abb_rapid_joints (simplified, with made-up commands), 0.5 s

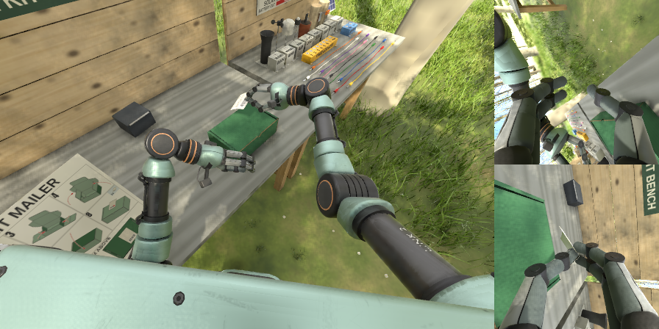R joints 48 -10 52 56 -72 -58, 706 67 209, 28 89 -36, 32 27 91, 0, tips 0 -7 145, 12 3 145, -12 4 147. L joints 3 1 125 57 -102 -69, 429 49 184, 18 -81 -55, 18 58 -79, 30, tips 0 24 145, 12 -23 146, -12 -23 147. Torso joints 711. Base. Head 7 56. Camera 124 9 660, 55 7 -83, 12 -99 0
T_ROB_R: MoveAbsJ [47.9,-10.4,51.7,56.4,-71.8,-58.1], v10, fine, tool0;
T_ROB_R: g_MoveTo 0.0;
T_ROB_R: Set_thumb [0.0,-6.7,144.5];
T_ROB_R: Set_index [11.5,3.0,145.5];
T_ROB_R: Set_middle [-11.5,4.2,146.6];
T_ROB_L: MoveAbsJ [3.4,0.6,125.1,56.7,-101.5,-68.7], v10, fine, tool0;
T_ROB_L: g_MoveTo 29.9;
T_ROB_L: Set_thumb [0.0,24.4,145.4];
T_ROB_L: Set_index [11.5,-22.5,146.4];
T_ROB_L: Set_middle [-11.5,-22.6,146.8];
Set_torso [710.8];
Set_base [0.0,0.0,0.0];
Set_head [6.9,56.2];

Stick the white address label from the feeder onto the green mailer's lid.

T_ROB_R: MoveAbsJ [45.6,-10.6,50.2,56.1,-71.2,-60.9], v80, fine, tool0;
T_ROB_R: Set_thumb [0.0,-1.4,142.2];
T_ROB_R: Set_index [11.5,-0.9,144.1];
T_ROB_R: Set_middle [-11.5,0.9,145.3];
T_ROB_L: MoveAbsJ [7.9,3.6,120.3,52.6,-99.4,-35.1], v100, fine, tool0;
T_ROB_L: g_MoveTo 11.6;
T_ROB_L: Set_thumb [0.0,14.9,145.4];
T_ROB_L: Set_index [11.5,-13.2,146.5];
T_ROB_L: Set_middle [-11.5,-12.8,146.8];
Set_base [0.0,0.1,0.0];
Set_head [6.8,56.2];
